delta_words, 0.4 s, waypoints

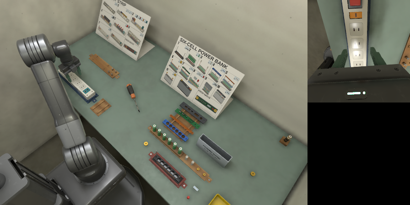R -467 1044 863, 0 100 0, 66 0 75, 62. Base. Camera 1944, 1 84 54, 100 -1 0

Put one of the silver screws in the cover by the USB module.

R right 58 up 30 away 29 ccw 16 close 45 B500500500
